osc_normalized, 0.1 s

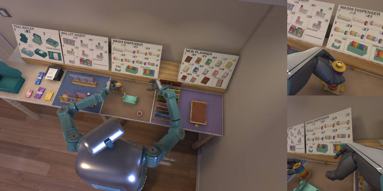R 651 -134 177, 0 82 -58, 100 -1 0, 33, tips 15 13 124, 15 80 125, 7 43 74. L 649 136 101, 43 -67 -61, -85 -53 0, 35, tips 15 -12 125, 15 -81 125, 6 -44 74. Base. Camera -79 -223 1482, 44 8 -90, 18 -98 0

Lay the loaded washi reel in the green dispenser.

[0.000, 0.000, 0.000, 0.000, 0.000, 0.000, 0.30, 0.000, 0.000, 0.000, 0.000, 0.000, 0.000, 0.000, 0.000, 0.000, -0.001, 0.000, -0.044, -0.037, -0.025, 0.023, 0.26, 0.000, 0.000, 0.000, 0.000, 0.000, 0.000, 0.000, 0.000, 0.000, 0.000, 0.000, 0.000]
